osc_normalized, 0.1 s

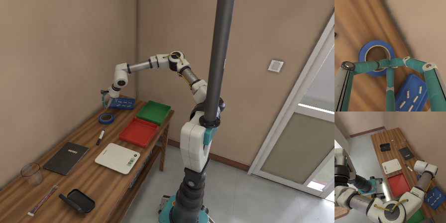R 765 -142 131, 48 4 -87, 54 -80 26, 2, tips 0 -5 199, 5 3 199, -10 6 199. Base. Camera -106 667 938, 35 -73 -58, -87 -49 10

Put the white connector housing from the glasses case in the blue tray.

[0.044, -0.086, -0.014, 0.009, 0.016, -0.028, 1.00, 0.000, 0.000, 0.000, 0.000, 0.000, 0.000, 0.000, 0.000, 0.000, 0.000, 0.000, 0.000]
